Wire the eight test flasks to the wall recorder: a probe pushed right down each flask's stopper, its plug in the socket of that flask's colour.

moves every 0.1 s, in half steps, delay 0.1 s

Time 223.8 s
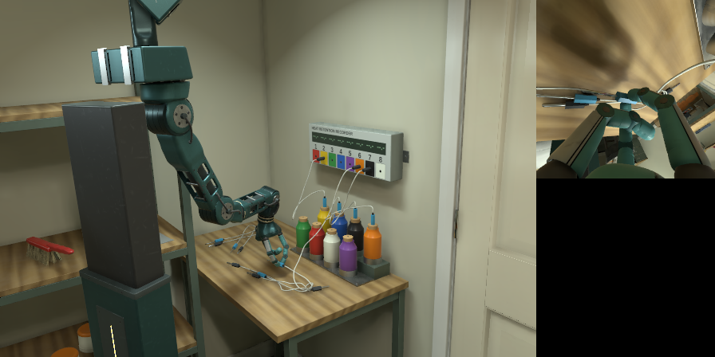C514 R502672630525589462551455427020t500529606i511506652m489507652e457604587

R497516518502562499500
R497522515503562498500
R499528510503550498500
R500530504503532498500
R501530502502516499500
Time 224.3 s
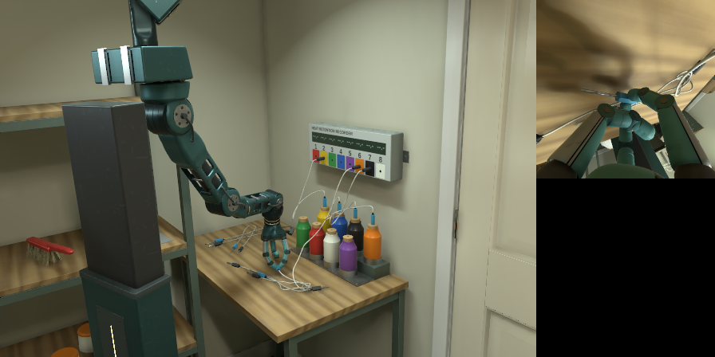C514 R501678634506590457511456411020t500529606i511506652m489507652e461600593

R499526498504504500500
R500516496525500504500
R499506491550498506500
R500502488562498508500
R500504488567500508500
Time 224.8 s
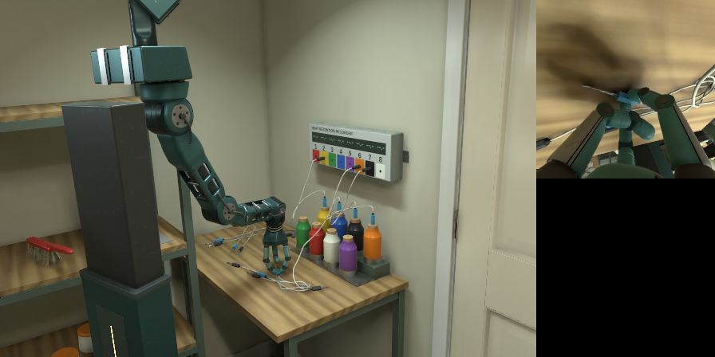C514 R501681633502599485511485402020t500529606i511506652m489506652e457607580

R500508488567500508500
R499510489565500509500
R499512489565498509500
R499514489565498509500
R499514489560500507500
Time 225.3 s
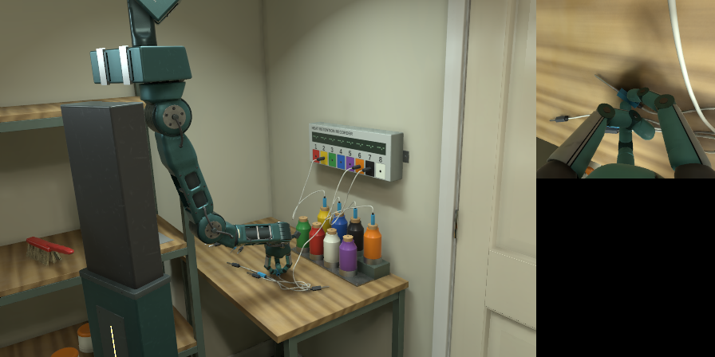C514 R501680632495590544510544411019t500529606i510506652m490506651e451611565

R498516492555500508500
R499514494544500505500
R498512497524502502500
R498506501
R498492501
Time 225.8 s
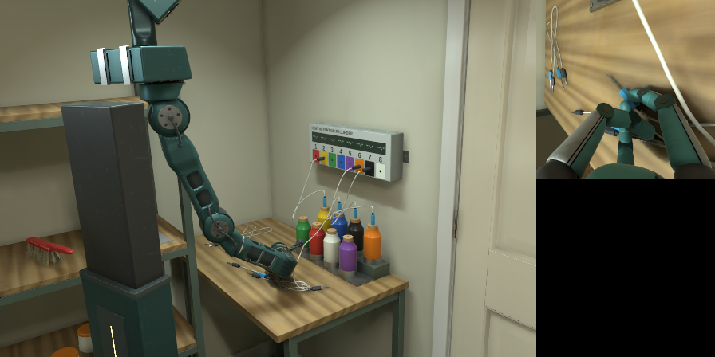C514 R501680631493572569507570429019t500529606i510506652m489506652e458610564

R497482502
R499484503
hold
hold
hold
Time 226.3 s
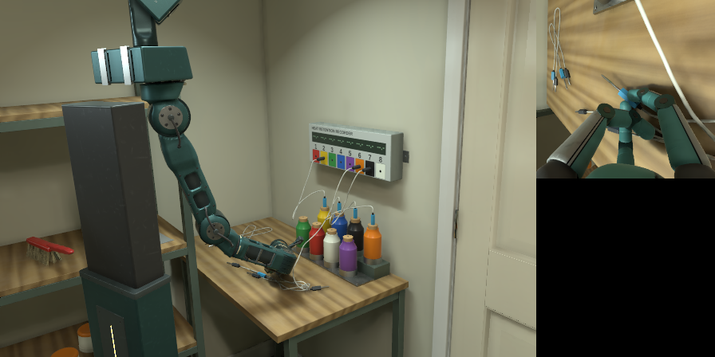C514 R501678631493572569508569428019t500529606i510506652m489506652e455610563

hold
hold
R497484499
R497464499500498500500
R498438501505492504500
R502414503510486510500
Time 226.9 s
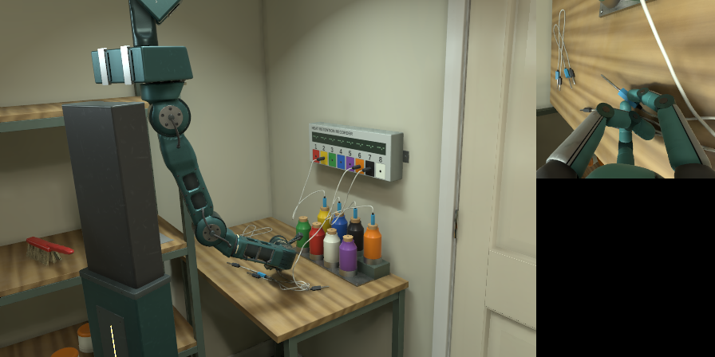C514 R501670632490571570509570429019t500529606i510506652m489506652e452611562

R502396503514482513500
R501384502513478511500
R501378497510476510500
R500378493510476510500
R502380487509476511500
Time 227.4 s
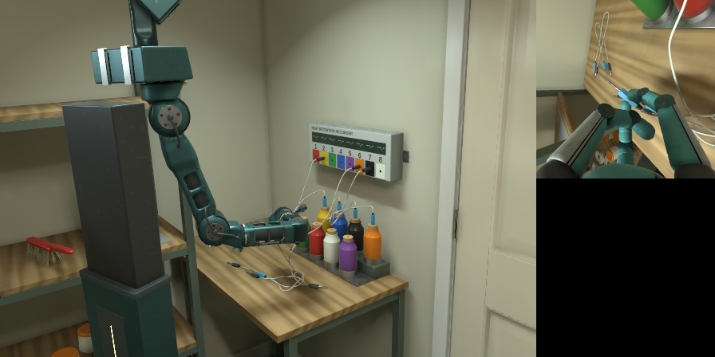C514 R500639631470562573514578440019t500529606i510506652m489506652e457610562

R504380484508476509500
R506380478506478506500
R505380476504478507500
R504380475504478507500
R504378475503478505500
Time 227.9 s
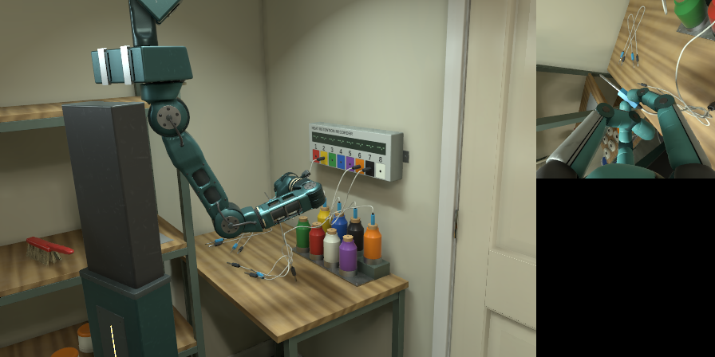C514 R501607625452556567521582447019t500529606i510506652m489506652e470605564

R505380476502478503500
R504378479503476505500
R503378485503476505500
R503376489504478502500
R502376492504478502500
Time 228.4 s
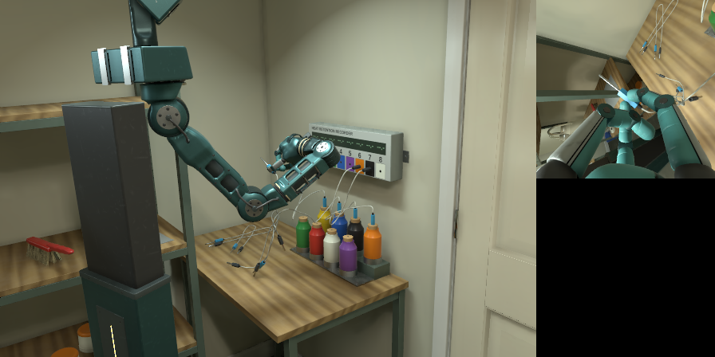C514 R502574620438553557529584454019t500529606i510506652m489506652e488593567

R500378493503478505500
R500388493503480505500
R499398494502482503500
R498416497501486502500
R498434497501490502500
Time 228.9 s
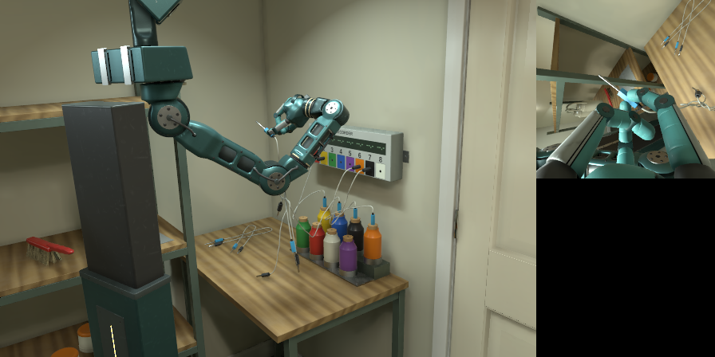C514 R501545618427551546535585461019t500529606i510506652m489506652e502575573

R498452497501492502500
R496466498501494502500
R497484499
R500496500
hold
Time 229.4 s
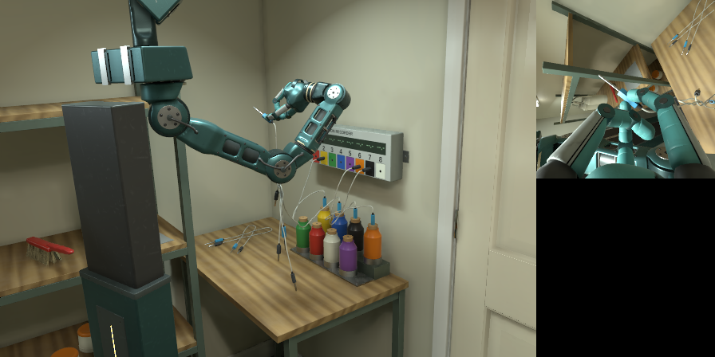C514 R501538617425550543535586463019t500529606i510506652m489506652e505570574

hold
hold
hold
R499506498514506492500
R499512494529510481500
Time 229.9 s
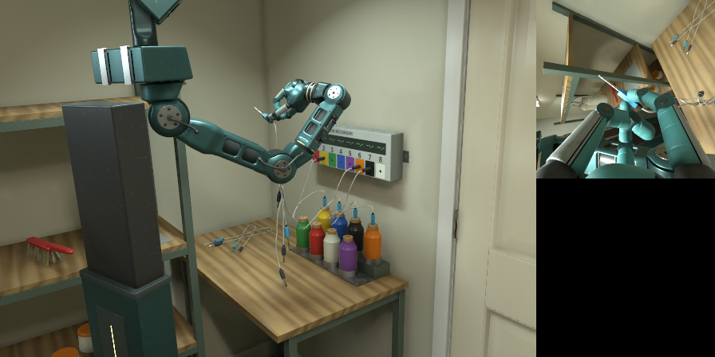C514 R501538617426550546537586466019t500529606i510506652m489506652e505571573

R499518489544516472500
R497522486556522465500
R498528485562530460500
R502536487566536458500
R504544491562542460500
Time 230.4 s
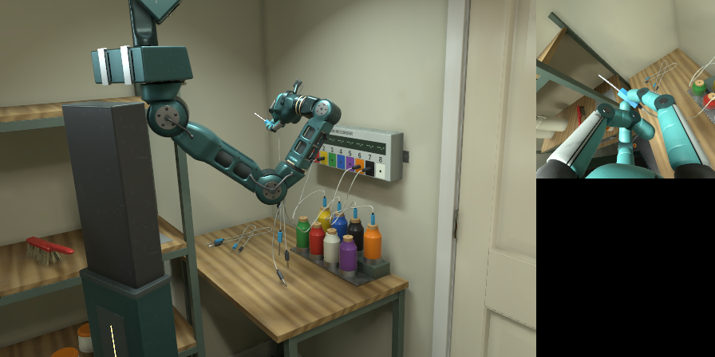C514 R502545615457536583561579497019t500529606i510506652m489506652e494588562

R506552494557546458500
R510558497548548454500
R512562500538550450500
R512566505527552446500
R512570509517554442500
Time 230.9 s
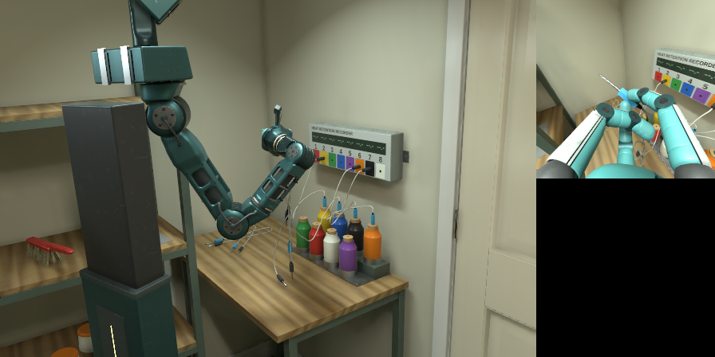C514 R506560615510506599588547489019t500529606i510506652m489506652e465607556

R511572512506552441500
R513572515495552443500
R518570515485552442500
R520570514475548440500
R519566512468540436500
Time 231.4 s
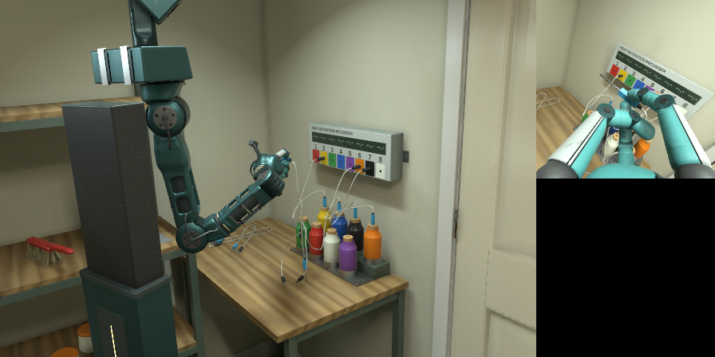C514 R511579618554494584584495446019t500529606i510506652m489506652e437613556

R519562510462532434500
R518554508460520433500
R517546506462510434500
R517536506468504440500
R517526506474500443500
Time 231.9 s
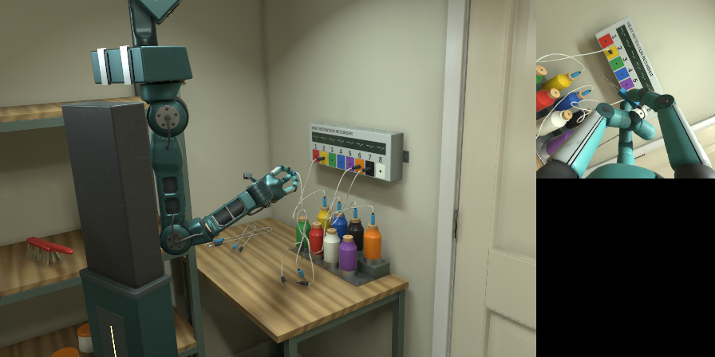C514 R516592620561484577552434445019t500529606i510506652m489506652e429613555

R519516505481496446500
R518512503486492448500
R518510503491484448500
R518508503493478444500
R517504502493468439500
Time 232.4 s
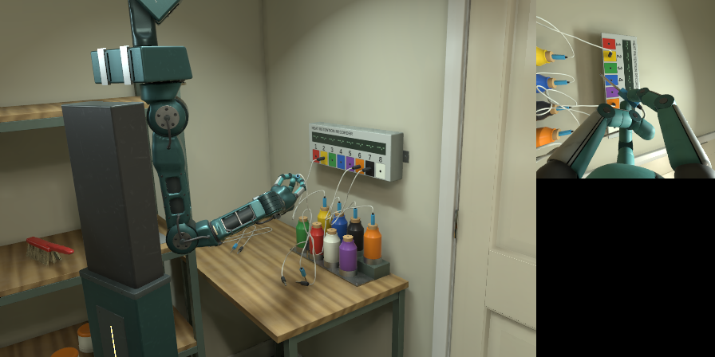C514 R521595622540467586517411458019t500529606i510506652m489506652e437613556

R516502500491462436500
R514498497490460434500
R513496495490460434500
R514496492489464437500
R514494492490472441500
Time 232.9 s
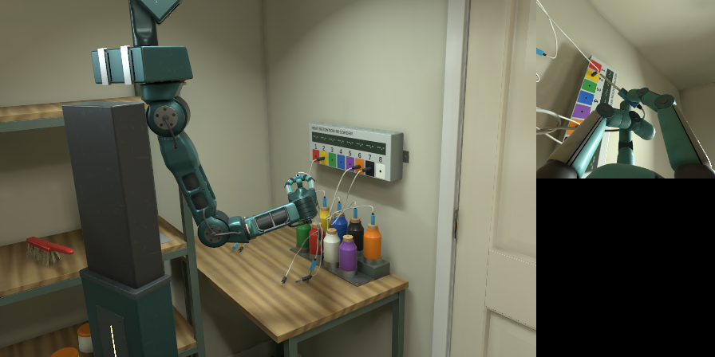C514 R523595621486467593475410465019t500529606i510506652m489506652e462609557

R515492494492482445500
R515490494493488447500
R515488494493494447500
R517488493495496447500
R517488493492498449500
